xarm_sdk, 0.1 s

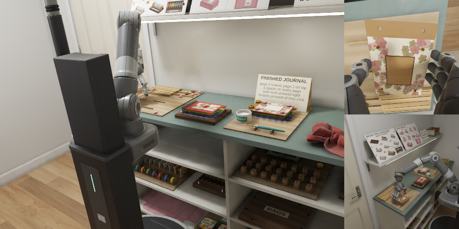R 516 378 909, 0 2 -100, 16 99 2, 127, tips 0 -80 176, 30 71 178, 0 70 178, -30 71 178. Base. Camera -722 -909 1435, 71 60 -37, 61 -79 -11
arm.set_servo_cartesian([515.9, 377.6, 908.9, 179.0, 0.0, 170.7])
arm.set_gripper_position(709)
arm.move_thumb(0.0, -80.0, 175.7)
arm.move_index(30.3, 70.5, 178.3)
arm.move_middle(0.0, 70.4, 177.8)
arm.move_ring(-30.3, 70.6, 178.3)
base.move(0.0, 0.0, 0.0)

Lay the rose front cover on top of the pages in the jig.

arm.set_servo_cartesian([515.9, 339.5, 921.7, 179.5, -0.1, 162.7])
arm.set_gripper_position(626)
arm.move_thumb(0.0, -69.0, 177.7)
arm.move_index(30.3, 65.2, 179.2)
arm.move_middle(0.0, 63.5, 178.4)
arm.move_ring(-30.3, 65.3, 179.1)
